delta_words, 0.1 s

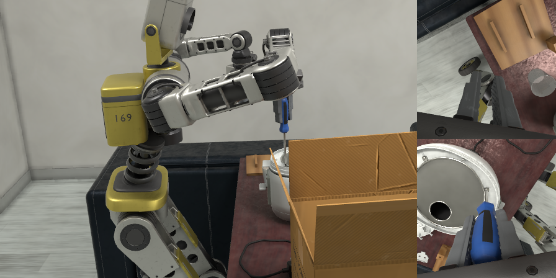R 171 498 1560, 2 100 1, -82 3 -57, 24. L 83 574 2014, -1 100 0, 72 0 -70, 15. Base. Camera 817, -2 33 94, 100 7 0

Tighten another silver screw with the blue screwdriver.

R left 1 down 5 away 1 cw 27 close 24 L right 0 B500500500
